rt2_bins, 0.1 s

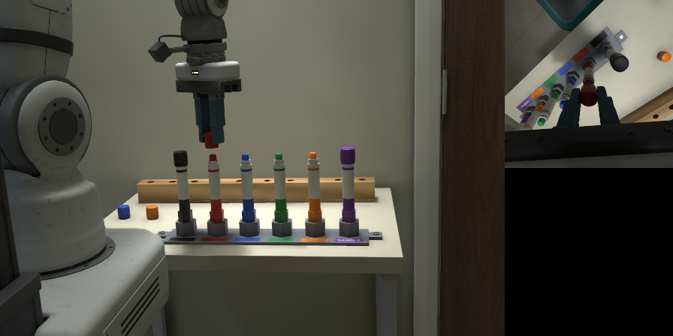R 393 -135 179, 0 0 -100, 58 81 0, 21. Base. Camera -590 -374 353, 96 17 -23, 16 -99 -5

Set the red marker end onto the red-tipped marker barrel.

0 128 128 126 128 128 128 219 128 128 128
